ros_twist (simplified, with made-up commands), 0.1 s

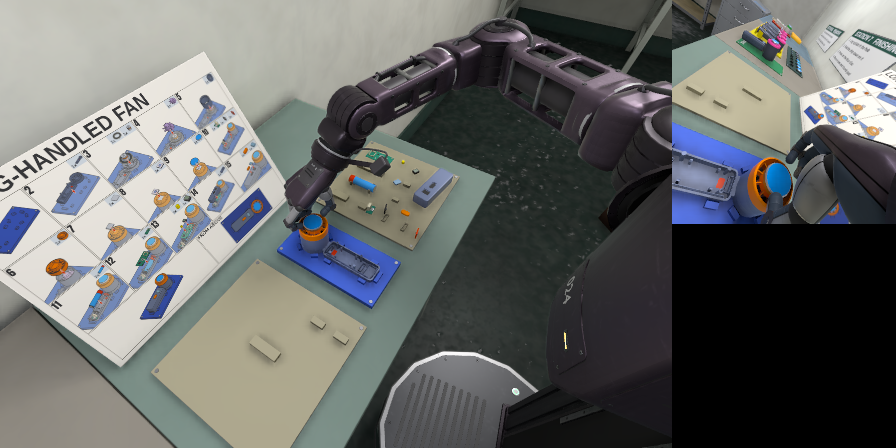R 486 -88 70, 0 1 -100, 49 87 1, 23, tips 14 14 91, 13 64 92, 5 37 61, -8 34 54, -18 33 49. Base. Camera 278 238 561, 27 -55 -79, -91 -42 -2

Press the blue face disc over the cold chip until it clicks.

twist: {linear: {x: -0.001, y: 0.000, z: 0.037}, angular: {x: 0.00, y: 0.00, z: 0.00}}
gripper: {position: 0.016}
thumb: {thumb_x: -0.008, thumb_y: -0.028, thumb_z: -0.010}
index: {index_x: 0.002, index_y: -0.025, index_z: -0.009}
middle: {middle_x: 0.000, middle_y: 0.000, middle_z: 0.000}
ring: {ring_x: -0.010, ring_y: -0.002, ring_z: -0.018}
little: {little_x: 0.000, little_y: 0.000, little_z: 0.000}
cmd_vel: {linear: {x: 0.000, y: 0.000}, angular: {z: 0.00}}
